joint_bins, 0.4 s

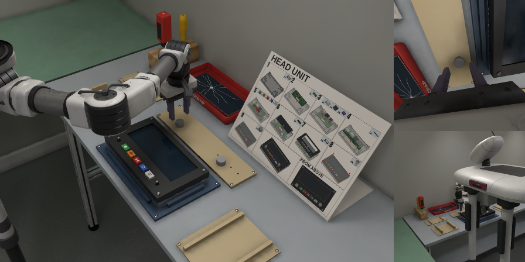R joints 68 98 -95 105 -83 83 -54, 717 -133 910, 0 0 -100, -100 0 0, 46. Torso joints 643. Base. Camera 99 -1079 1804, 45 61 -65, 81 -58 1

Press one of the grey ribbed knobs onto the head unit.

129 128 127 128 127 127 128 106 128 128 128 128
